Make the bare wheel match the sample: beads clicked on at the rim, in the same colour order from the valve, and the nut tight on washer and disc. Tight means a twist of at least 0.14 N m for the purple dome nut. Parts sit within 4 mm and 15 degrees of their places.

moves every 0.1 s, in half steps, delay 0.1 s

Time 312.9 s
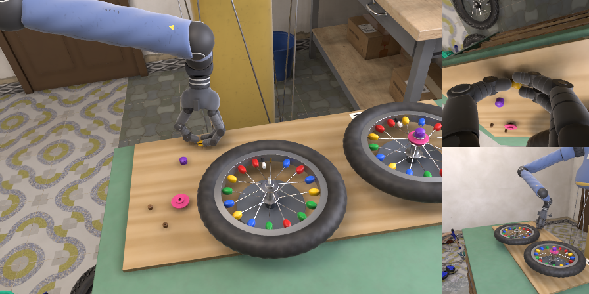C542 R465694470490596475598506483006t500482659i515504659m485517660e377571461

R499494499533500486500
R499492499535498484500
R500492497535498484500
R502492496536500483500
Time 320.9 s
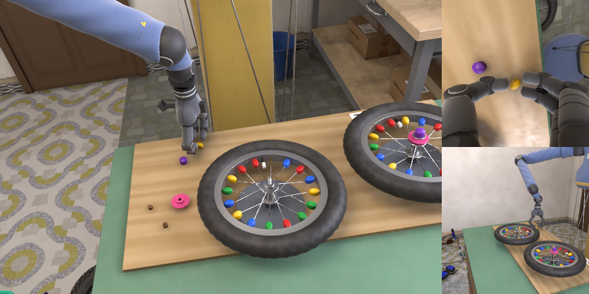C542 R461693468500600501517499598022t500477658i515521660m485521660e371545455

hold
R500500503
Rt500504500i500496500m500496500
hold
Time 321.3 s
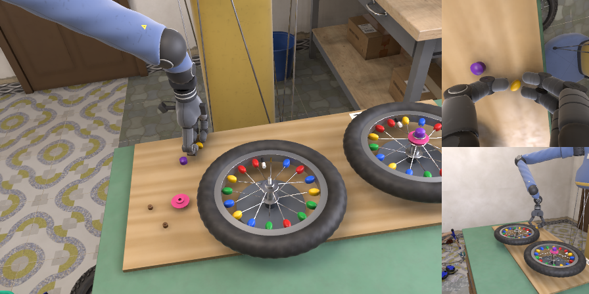C542 R461694468500600500517500598022t500477658i515521660m485521660e371546455

Rt500504500i500495500m500496500
Rt500503500i500495500m500496500
Rt500503500i500496500m500496500
Rt500503500i500495500m500496500
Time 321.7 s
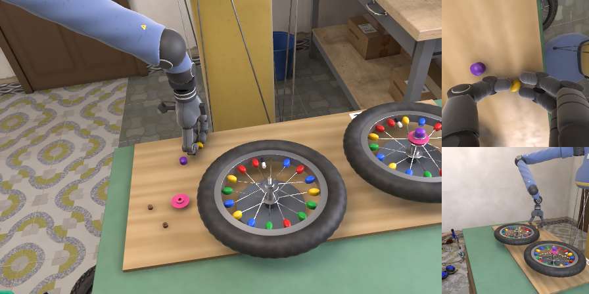C542 R461694468500600500517500598012t500481658i515516660m485517660e371546455

Rt500504500i500495500m500496500
Rt500499500m500501500
Ri500495500
Rt500501499i500501500m500498499
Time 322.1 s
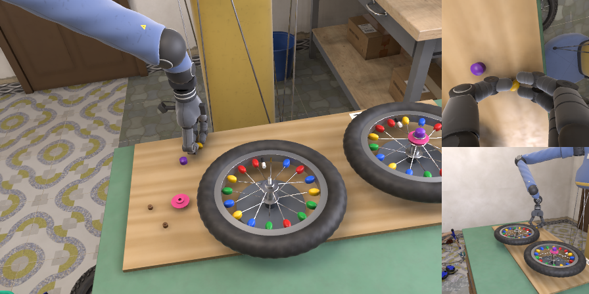C542 R461694468500600500517500598007t500483659i515510660m485515660e371546455

Rt500504498i500500499m500497499
Rt500506498i500499499m500495499
Rt500501500i500500501m500499500
Rt500502499i500499500m500498499
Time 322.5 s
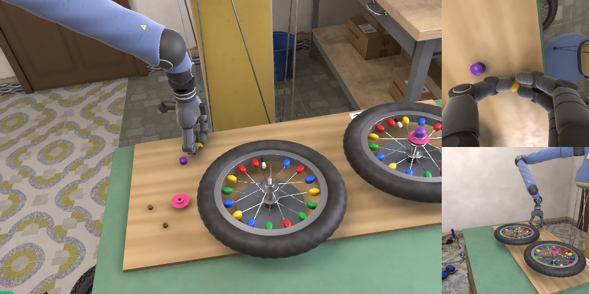C542 R461694468500600500517500598006t500484658i515509659m485515660e371546455

Rt500504498i500498499m500496498
Ri500497498m500495497
Rt500505498i500497499
hold
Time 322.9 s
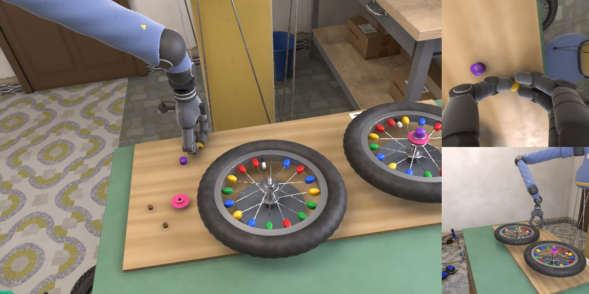C542 R461694468500600500517500598005t500484659i515508659m485515660e371546455

hold
Rt500502499m500497499
Rt500499500i500501500m500499500
Rt500498500i500503500m500501500
Rt500497500i500504500m500503500
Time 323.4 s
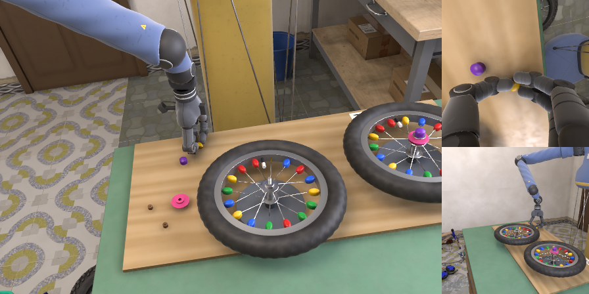C542 R461694468500600500517500598004t500484659i515506658m485515660e371546455

Rt500494500i500511501m500506500
Rt500496500i500511501m500504500
hold
Ri500504501
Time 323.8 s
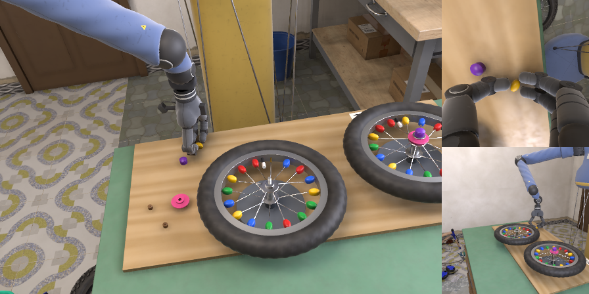C542 R461694468500600500517500598017t500479659i515517659m485520660e371546455

Ri500502501
hold
R503496503499502501500e500496497
R504496502499508501500e499498499
R504498502500512500500e497502503
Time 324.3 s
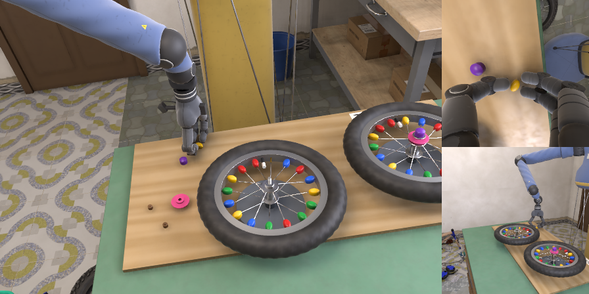C542 R461694468500600500519500598019t500479659i515519660m485520661e372546454

R501498501500514500500
R501498501500512500500
hold
hold
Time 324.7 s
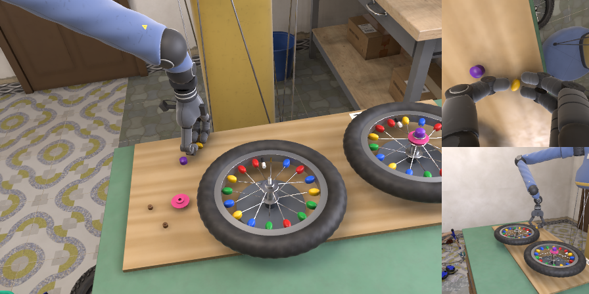C542 R461694468500600500527500596019t500479659i515519660m485520661e372546455

hold
Rt500506500i500495500m500494500
hold
Ri500495500m500494500
Rt500503500i500495500m500494500
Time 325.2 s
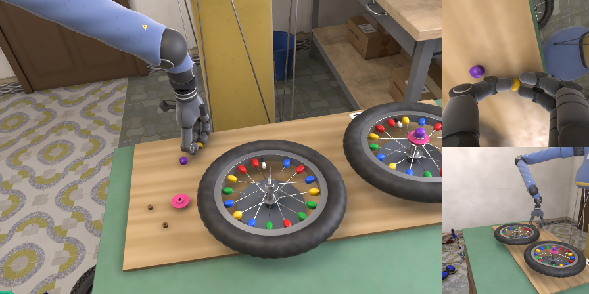C542 R461694468500600500527500596009t500484659i515515660m485515661e372546455

Rt500498500i500495500m500499499
Ri500495500
Ri500495500
Rt500502499i500500499m500498499
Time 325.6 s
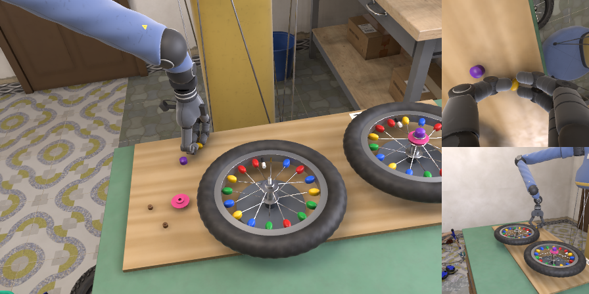C542 R461694468500600500527500596007t500482659i515510660m485514660e372546455

Rt500505498i500500499m500496499
Rt500506500i500498500m500495500
Rt500502499i500499500m500499499
Rt500503498i500498499m500497498
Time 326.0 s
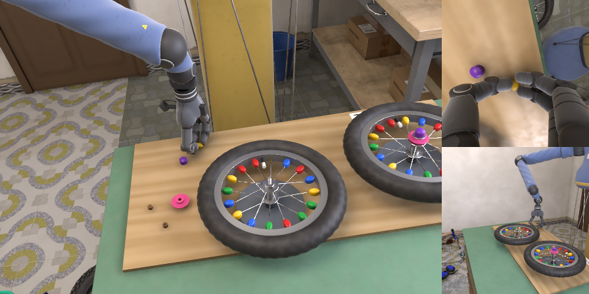C542 R461694467500600500527500596005t500484659i515509659m485514661e372546455

Rt500504496i500497498m500495496
Rt500504497m500495497
Rt500505498i500497499m500494497
Rt500504498
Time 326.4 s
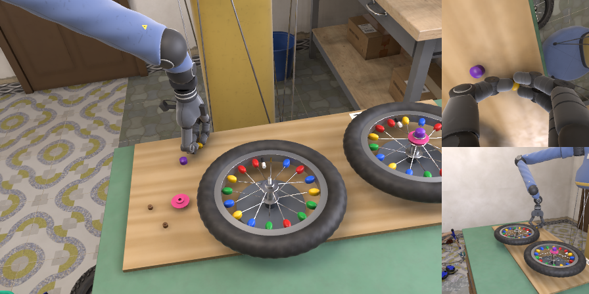C542 R461694468500600500527500596003t500485658i515505658m485515660e372546455

Ri500499500
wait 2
R504486502500498500500
R507472499500494500500
R516462491500482500500
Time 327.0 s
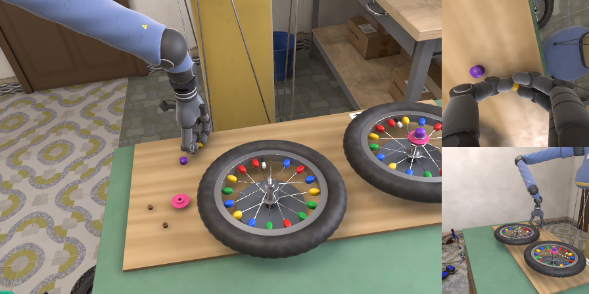C542 R462693468500600500527500596002t500485658i515504658m485515661e372546455

R529460484500468500500e522470480
R541460476499456501500
R549458468500448503500
R551458467500442503500
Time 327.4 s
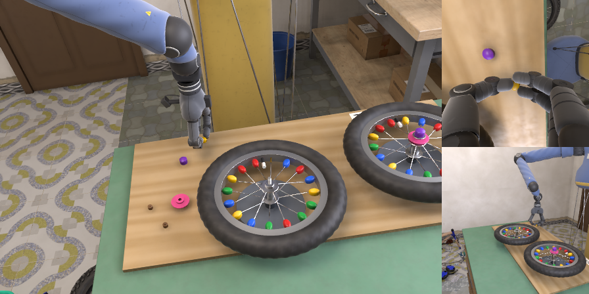C542 R467686464500600500506500600002t500485658i515504658m485515661e376540451

R552454465501440501500e551464467
R554454467500440500500m500493496e552460468
R552456465499440501500
R552464465499440501500
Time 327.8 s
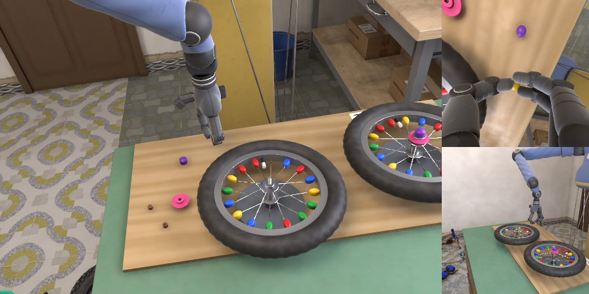C542 R477677457500600500464500593002t500485658i515504658m485515661e387533443

R554470464500440503500
R554474467500442503500e552472474
R554476467500442500500e553470478
R552480465500440500500
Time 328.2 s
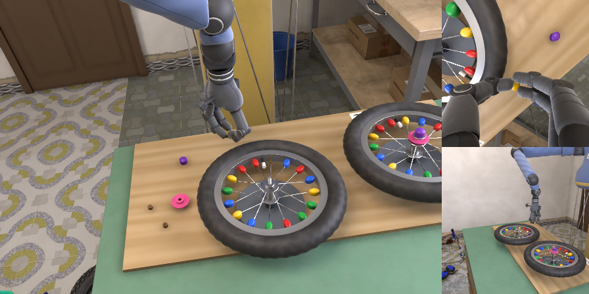C542 R488671449498600500428499569002t500485658i515504658m485515660e399526437

R552484465499440501500
R552490465497440500500
R552496468497440500500
R551504467499442501500e556488484
